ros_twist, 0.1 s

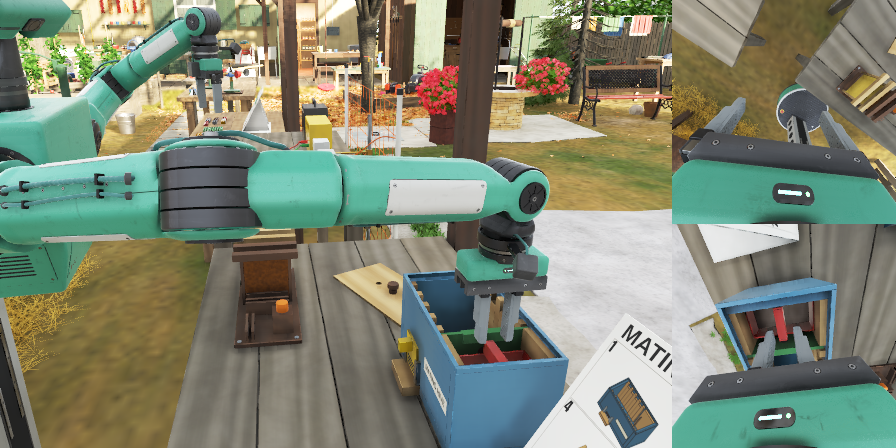R 759 -425 173, 0 0 -100, -100 7 0, 28. L 382 461 381, 0 0 -100, 34 -94 0, 110. Base. Camera 410 -1004 576, 20 92 -35, 98 -21 -1

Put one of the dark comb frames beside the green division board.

right_twist: {linear: {x: -0.112, y: 0.173, z: 0.060}, angular: {x: 0.00, y: 0.00, z: 0.57}}
right_gripper: {position: 0.028}
left_twist: {linear: {x: -0.004, y: 0.001, z: 0.001}, angular: {x: 0.00, y: 0.00, z: 0.00}}
left_gripper: {position: 0.110}
cmd_vel: {linear: {x: 0.000, y: 0.000}, angular: {z: 0.00}}
